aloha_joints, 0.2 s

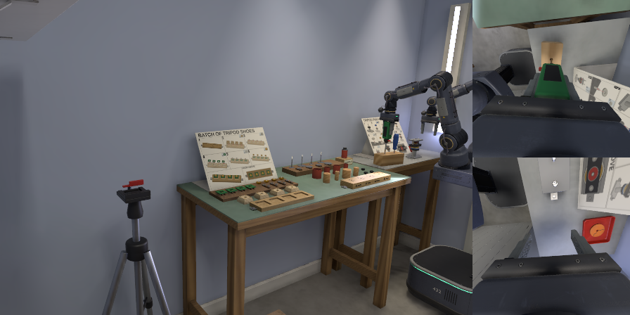R joints -17 17 -11 104 -19 63 -75, 424 -214 167, 0 0 -100, 100 0 0, 80. L joints -4 10 -6 99 -20 72 -95, 416 283 209, 0 -1 -100, 99 -17 0, 42. Torso joints 516. Base. Camera -902 2296 548, 81 -54 -23, -55 -84 2
[-0.073, 0.177, -0.097, 1.726, -0.346, 1.249, -1.650, 0.38, -0.290, 0.290, -0.196, 1.812, -0.327, 1.102, -1.314, 0.73, 0.516, 0.000, 0.000, 0.000]

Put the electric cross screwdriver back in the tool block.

[-0.059, 0.198, -0.104, 1.768, -0.351, 1.182, -1.648, 0.27, -0.290, 0.291, -0.196, 1.812, -0.327, 1.102, -1.314, 0.73, 0.516, 0.000, 0.000, 0.000]
